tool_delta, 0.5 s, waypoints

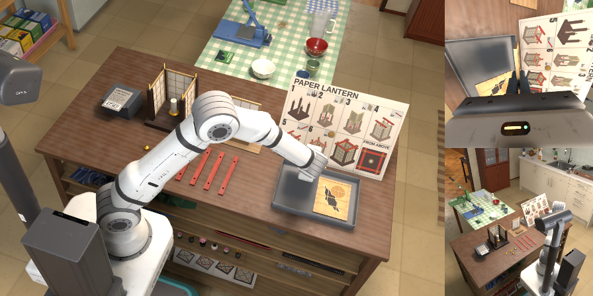R 355 1113 890, 19 77 62, 22 -64 73, 4. Base. Camera 1282, 5 76 64, 100 -6 0

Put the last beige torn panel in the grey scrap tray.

R500496505500500500496 B500500500
